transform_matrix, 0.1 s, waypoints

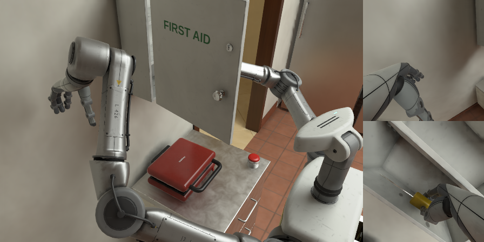R 754 -341 1447, 33 -5 -94, 95 -1 33, 32, tips 21 63 126, 30 115 134, 6 108 138, -13 127 127. L 697 238 1594, 0 0 -100, -100 0 0, 104, tips 9 10 133, 25 -112 135, 6 -113 135, -11 -113 131. Camera 57 670 2098, 45 -66 -60, -83 -56 0
right matrix: 0.022 0.945 0.325 0.754 0.999 -0.006 -0.049 -0.341 -0.045 0.326 -0.944 1.447; gripper: 0.032; thumb: 0.021 0.063 0.126; index: 0.030 0.115 0.134; middle: 0.006 0.108 0.138; ring: -0.013 0.127 0.127
left matrix: 0.001 -1.000 -0.003 0.697 -1.000 -0.001 0.000 0.238 0.000 0.003 -1.000 1.594; gripper: 0.104; thumb: 0.009 0.010 0.133; index: 0.025 -0.112 0.135; middle: 0.006 -0.113 0.135; ring: -0.011 -0.113 0.131

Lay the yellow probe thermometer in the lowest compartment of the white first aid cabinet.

right matrix: 0.023 0.941 0.337 0.754 0.999 -0.006 -0.053 -0.341 -0.048 0.338 -0.940 1.447; gripper: 0.064; thumb: 0.016 0.039 0.133; index: 0.030 0.122 0.131; middle: 0.005 0.125 0.134; ring: -0.013 0.128 0.126
left matrix: 0.000 -1.000 -0.002 0.697 -1.000 0.000 -0.001 0.238 0.001 0.002 -1.000 1.594
